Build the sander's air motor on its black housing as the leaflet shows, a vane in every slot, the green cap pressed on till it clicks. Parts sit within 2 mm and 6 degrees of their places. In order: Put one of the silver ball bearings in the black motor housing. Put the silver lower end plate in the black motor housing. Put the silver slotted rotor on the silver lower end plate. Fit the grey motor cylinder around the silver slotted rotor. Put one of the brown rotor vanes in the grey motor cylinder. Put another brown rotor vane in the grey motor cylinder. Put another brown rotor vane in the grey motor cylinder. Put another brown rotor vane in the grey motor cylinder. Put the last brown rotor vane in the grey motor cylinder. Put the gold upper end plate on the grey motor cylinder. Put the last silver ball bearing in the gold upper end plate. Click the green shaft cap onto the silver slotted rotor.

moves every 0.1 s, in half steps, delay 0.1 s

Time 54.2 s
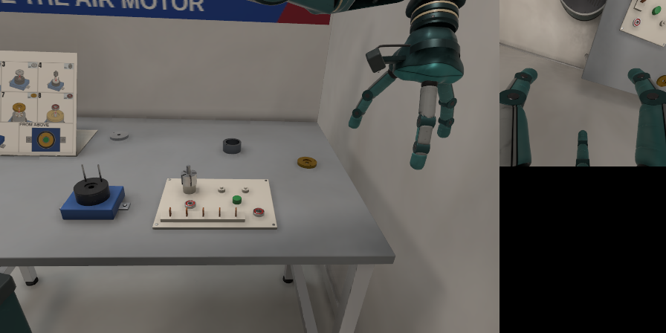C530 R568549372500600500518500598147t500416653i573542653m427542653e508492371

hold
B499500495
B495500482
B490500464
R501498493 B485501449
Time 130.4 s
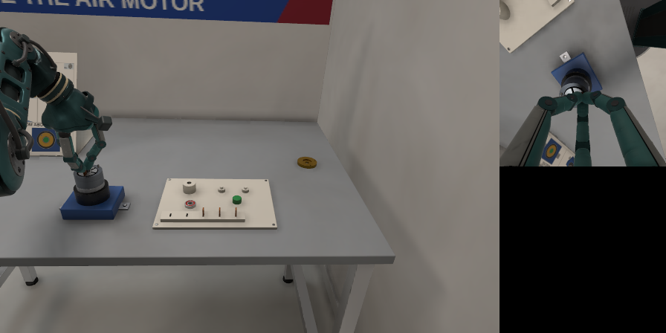C530 R420586405497600506416501446000t500492652i506503652m492505652e429543331

R500508500i496499498m509498496
Ri496499498m509498496
Ri496499498m509498496
Ri496499498m509498496
Ri496499498m509498496
R500500500i496499498m509498496
R500504500504500501500i495499498m509498496
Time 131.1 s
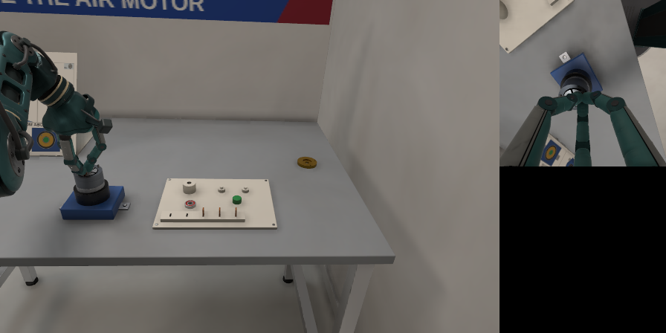C530 R420587405497600506416501446000t500492652i506503652m492505652e429543331

R499506499510500501500i495498498m509498496
R500508497513500501500i495498498m509498496
R501508496510500501500t500505497i497499498m507499496
R500506497507500501500t500502499i499500499m502500499
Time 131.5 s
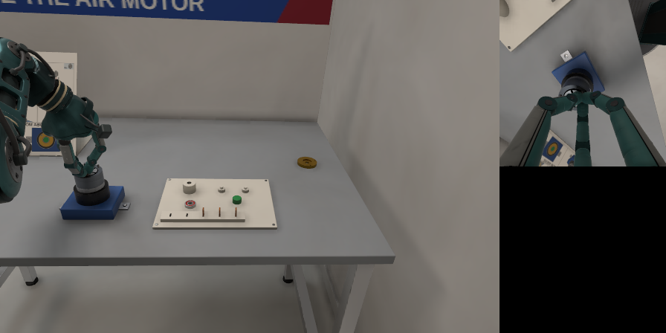C530 R420588405497599512416504446000t500492652i506503652m492505653e430543328

Rt500499500i501500500m499500500
R500500500t500499500i501501500m499501500
Rt500498500i502501500m499501500
Rt500498500i503501500m498501500
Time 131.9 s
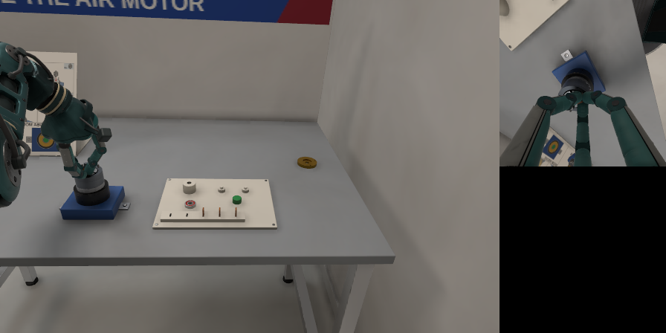C530 R420589404496599515416505446002t500490653i507504652m490506653e431543326

Rt500494500i506503500m495503500
Rt500492500i508505501m493504500
Rt500493500m495503500
hold
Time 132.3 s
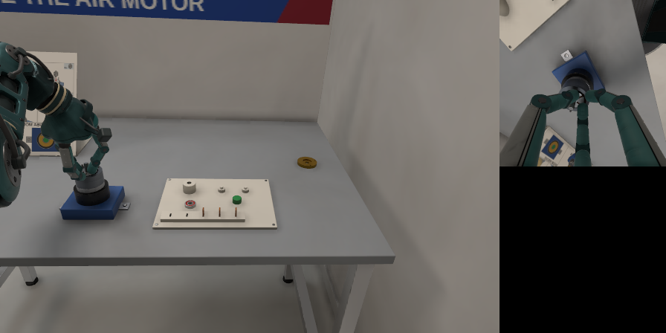C530 R420589404496599515416505446018t500482652i514508652m484509653e431543326

Ri502501500
Ri501501500
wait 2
R503470500
R511446500499500499500t500503500i497498500m503498500
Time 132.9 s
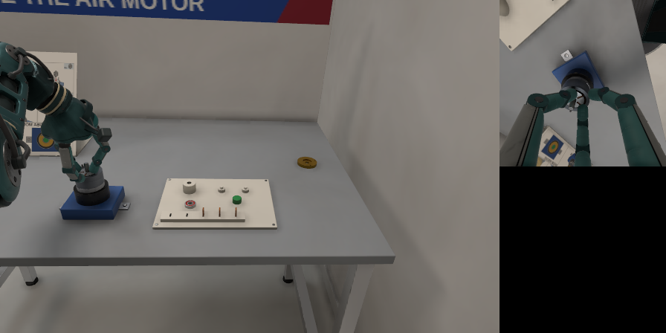C530 R420587404496599514416505446021t500481653i516509653m484509653e431543326

R542454498496500499500t500502499i497498499m503499499
R576480494493500499500t500505498i493496497m507496497
R594504492493500499500t500501500i499500500m501500500
R599516493494500497500t500502500i497498499m503498499
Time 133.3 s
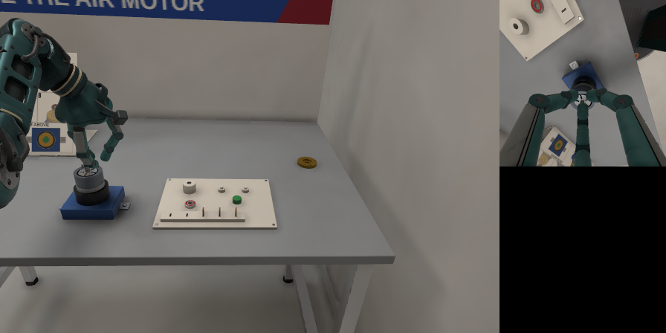C530 R431581403497599511416503446012t500484651i512507651m488507651e430543326

R599524493494500497500t500499501i501500501m499500501
R596530493494500497500t500501500i499499500m501499500
R594534492496500496500t500504499i495497498m505497498
R593536493496500496500t500501500i499500500m501500500
